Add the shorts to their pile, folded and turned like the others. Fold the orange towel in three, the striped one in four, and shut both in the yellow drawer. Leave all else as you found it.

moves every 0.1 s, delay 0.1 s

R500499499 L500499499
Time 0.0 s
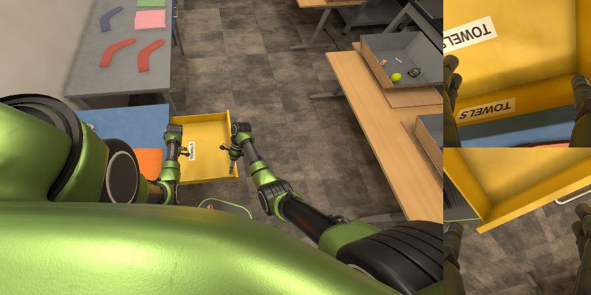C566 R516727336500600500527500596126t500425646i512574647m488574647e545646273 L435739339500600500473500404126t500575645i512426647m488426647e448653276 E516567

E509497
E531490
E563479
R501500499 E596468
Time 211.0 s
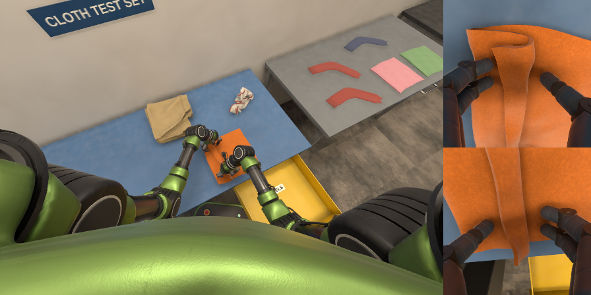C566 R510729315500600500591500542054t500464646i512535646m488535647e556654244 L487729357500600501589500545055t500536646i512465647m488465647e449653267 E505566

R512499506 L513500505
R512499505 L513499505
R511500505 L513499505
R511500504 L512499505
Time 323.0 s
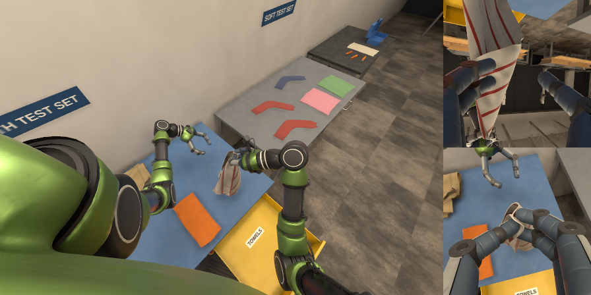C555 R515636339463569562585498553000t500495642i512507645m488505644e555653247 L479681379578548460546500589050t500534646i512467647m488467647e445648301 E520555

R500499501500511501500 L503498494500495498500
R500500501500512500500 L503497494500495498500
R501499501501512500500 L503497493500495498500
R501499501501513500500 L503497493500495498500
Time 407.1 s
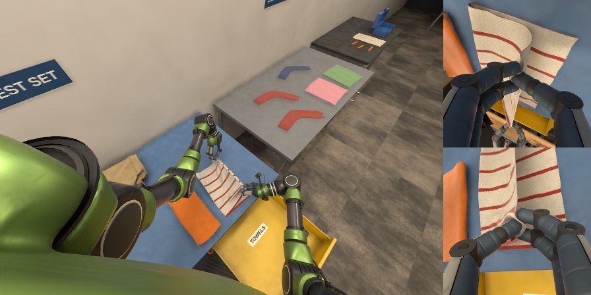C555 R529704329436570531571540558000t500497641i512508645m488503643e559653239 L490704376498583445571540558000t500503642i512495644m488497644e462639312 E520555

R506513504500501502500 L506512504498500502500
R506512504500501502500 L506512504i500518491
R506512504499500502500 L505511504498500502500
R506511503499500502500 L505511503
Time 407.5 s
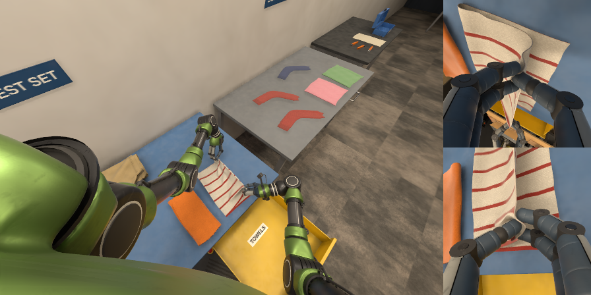C555 R531708330434568532570542557000t500497641i512508645m488503643e560653242 L492708377496582443570543557000t500503642i512496644m488497644e464636316 E520555

R505511502499500502500 L505510503499500501500
R504511502 L504510502499500501500
R504510502 L504509502
R504510502500500501500 L503510501
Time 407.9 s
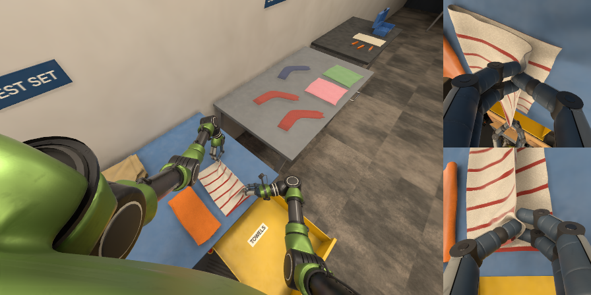C555 R532712331433567531570544557000t500497641i512508645m488503643e561652245 L493712378495581442570545556000t500503642i512496644m488497644e465633320 E520555

R503509502 L503509501500499501500
R503509501499500501500 L502509501
R502508501 L502507501
R502507501 L502506501
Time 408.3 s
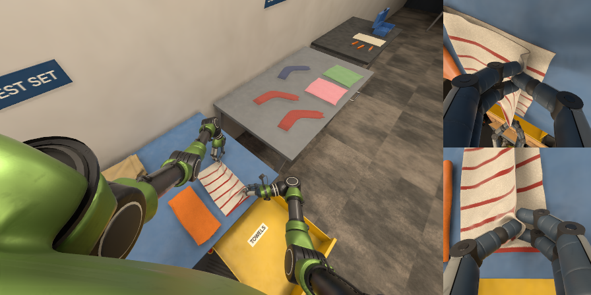C555 R533715332432567530569545557000t500497641i512508645m488503643e562651248 L494715379495581441569545557000t500503642i512496644m488497644e467630323 E520555

hold
R501502499
L500500499
hold
hold
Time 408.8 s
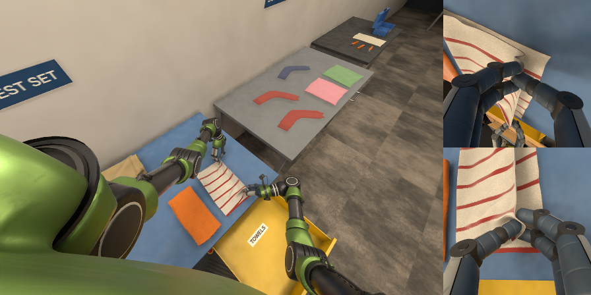C555 R534716332432567530569545557000t500497641i512508645m488503643e563651249 L495716379495581441569545557000t500503642i512496644m488497644e467629324 E520555

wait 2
R501501500 L501500499
R502502500 L501501500
R502503501 L502503500e504492511
R502503501t500519489 L502503500t500479487m500516491e504491511
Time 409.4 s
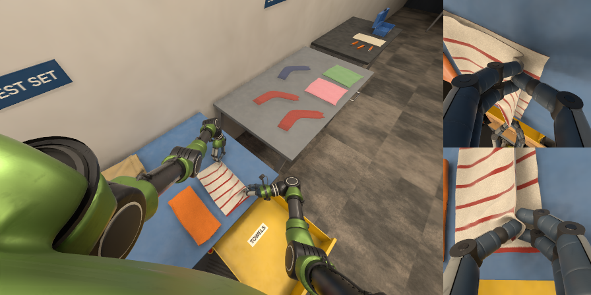C555 R534717333432567530569545557000t500497641i512508645m488503643e563650250 L495717380495581441569545557000t500503642i512496644m488497644e467627326 E520555

R502502501t500513493i500485493m500490495 L502502500t500485491i500512494m500511494e504491510
R502501501t500499501i500497498m500502500 L502500500500500500500t500500499i500500499m500499500e503491509
R502499500t500489505i500506501m500510503 L501498500t500511503i500491502m500490502e503493507
R502498501t500486505i500507501m500512503 L502497500t500512504i500491503m500489503
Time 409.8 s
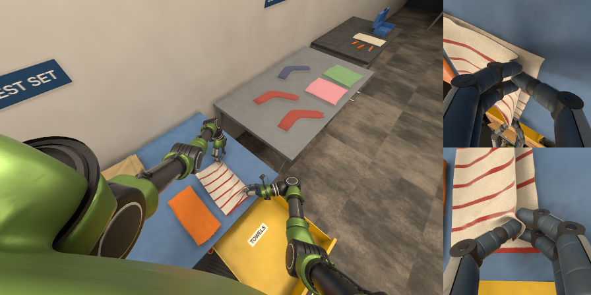C555 R534717333432567530569545557000t500495642i512509646m488507645e564650251 L496718380495581441569546557000t500506642i512493644m488494645e468625328 E520555

R503496501t500483504i500511501m500514502 L502495501t500516504i500486503m500485503
R503495502t500492501i500505500m500507501 L503494501t500508502i500493501m500492501
R504494502t500494500i500506500m500506500 L503493501t500507500i500493500m500493500
R504492502i500504500 L504492502t500502500i500497500m500498500
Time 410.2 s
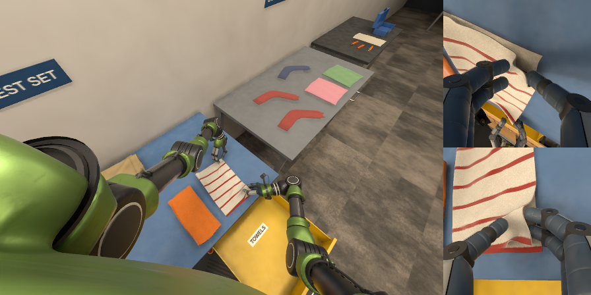C555 R536716334432567530569545557020t500480646i512517646m488518647e564650252 L497716381495581441569546557020t500519646i512482647m488482647e469624329 E520555

R505491502t500496500i500505500m500504500 L504490502t500504500i500495500m500495500
R506490502t500496500i500504500m500504500 L505489503t500503500
R507488502t500496500i500504500m500504500 L505487503t500505500i500495500m500495500
R507486502t500496500i500504500m500504500 L505485504t500503500i500497500m500497500
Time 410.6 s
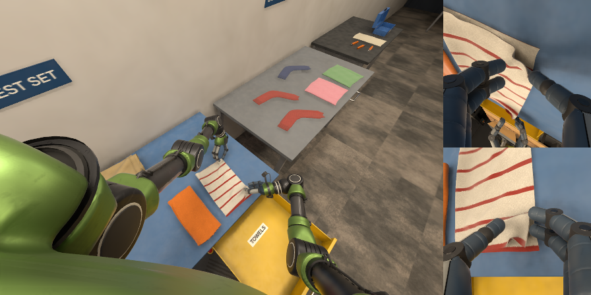C555 R537713335432567530569545557030t500476646i512522646m488523647e564650252 L498713383495581441569546557029t500524646i512478647m488477647e469623329 E520555

R506484502t500497500i500504500m500504500 L504483505t500504500i500496500m500496500
R506483502t500497500i500504500m500504500 L503482504
R505481501501501500500t500497500i500504500m500504500 L502480503t500504500i500496500m500496500
R504479499501501499500t500496500i500504500m500504500 L501478502
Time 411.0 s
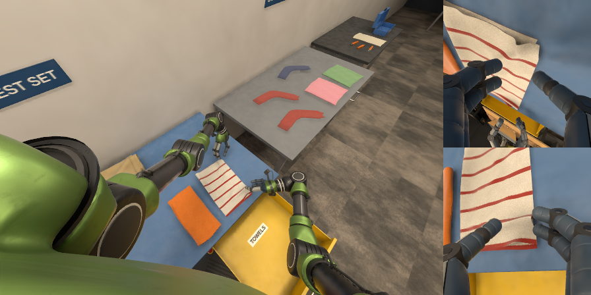C555 R539708336432567530569545557038t500472646i512527646m488527647e564650251 L499708385495581441569546557037t500528646i512474647m488474647e470624329 E520555

R502477497502502498500t500496500i500504500 L499477500t500504500i500496500m500496500
R500475495503502497500t500496500i500504500m500503500 L496476499
R498475493503502497500m500503500 L494475498t500504500i500496500m500496500
R496475493503502498500t500497500i500503500m500503500 L493474497
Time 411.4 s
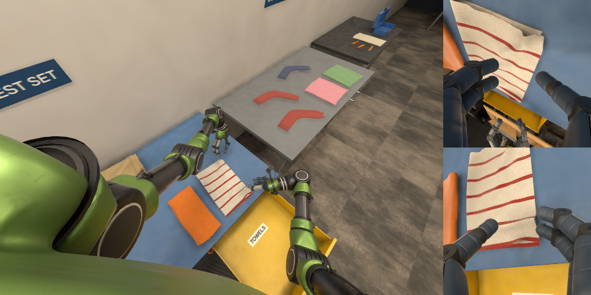C555 R540700335435568534572541556046t500468646i512531647m488531647e563652245 L499701385495581442569545557045t500531646i512470647m488470647e468627326 E520555

R495477492503501499500 L492476495t500503500i500497500m500497500
R494480492 L491479495
R495486493 L493486495
hold
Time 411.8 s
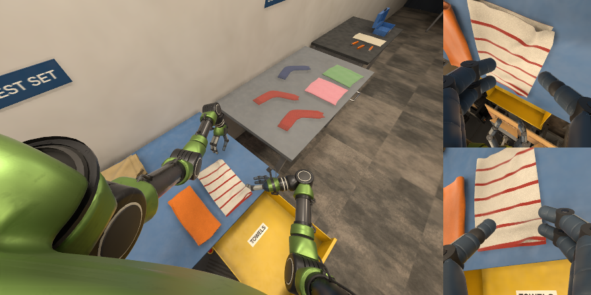C555 R538694333436568536573539556050t500466646i512533646m488532647e561653241 L496694384495581441569545557050t500534646i512467647m488467647e467630323 E520555

hold
hold
hold
L499499497503508501500
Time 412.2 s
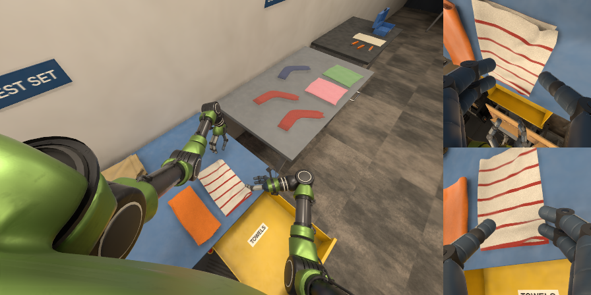C555 R538693333436568536573539556050t500466646i512533646m488532647e561653240 L496693384495581441569546557050t500534646i512467647m488467647e467630323 E520555

R500499499499501500500 L498499495506515502500
R500499499499501499500 L498498494510520502500
L498498493512521502500
R500499499499501499500 L497498493513520502500
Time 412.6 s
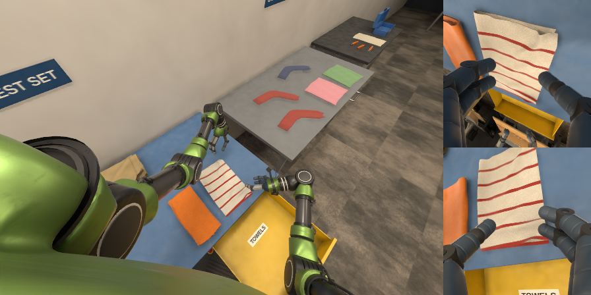C555 R538693333436568536573539556050t500466646i512533646m488532647e561653240 L495693383483585451577542547050t500534646i512467647m488467647e468634318 E520555

R500500499499501499500 L497499493512520502500
R500499499499501498500 L497499493511520502500
R500499499499501498500 L496499493510520502500
R500499499499502497500 L496499492510521503500
